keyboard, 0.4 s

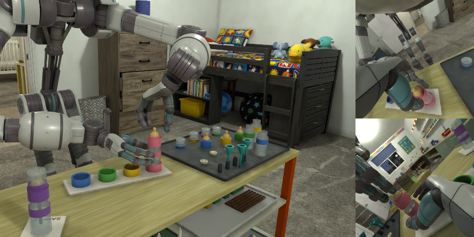R -86 431 1077, 97 25 7, 7 0 -100, 68, tips 22 14 154, 30 102 155, 6 103 154. L -62 328 1085, 0 100 0, 82 0 -57, 66, tips 23 -15 153, 30 -100 155, 6 -102 154. Base. Camera 509, 1 27 96, 100 -4 0

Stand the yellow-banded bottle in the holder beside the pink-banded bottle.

R> a69 r12 s18 z5 middle 0 -1 0 L> d40 r39 w32 q14 z2 thumb -1 0 0
